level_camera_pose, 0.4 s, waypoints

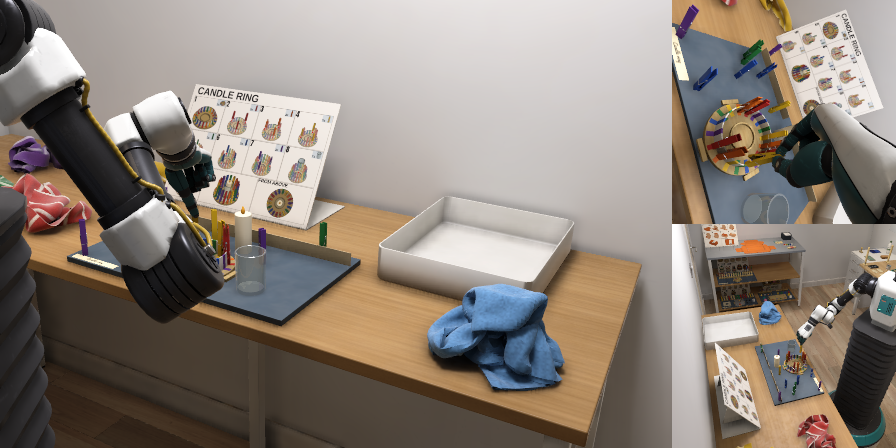R -237 428 1176, 26 96 10, -18 -5 98, 0, tips 16 40 123, 16 54 125, 7 45 63, -10 43 56, -22 42 51. Base. Camera 586, 1 36 93, 100 -3 0
R441607544526596510482495598000t500500500i500500500m500500500r500500500l500500500 B500500500

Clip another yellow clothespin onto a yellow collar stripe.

R441616544526596511480495598000t501511496i502488495m500499500 B500499501
